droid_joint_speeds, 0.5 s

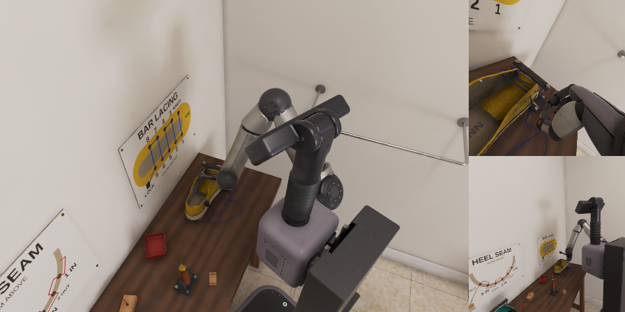R joints 139 5 30 130 84 57 -1, 417 -101 108, 23 12 -97, 37 -93 -3, 0, tips 15 33 90, 16 44 92, 5 38 53, -8 36 46. Torso joints 745. Base. Camera -161 426 1098, 48 -49 -73, -71 -71 0

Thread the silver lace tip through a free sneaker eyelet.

[-0.07, 0.00, 0.08, -0.25, 0.42, 0.16, -0.64, 1.00, 0.000, 0.000, 0.000, 0.000, 0.000, 0.000, 0.000, 0.000, 0.000, 0.000, 0.000, 0.000, 0.000, 0.000, 0.000, 0.000]
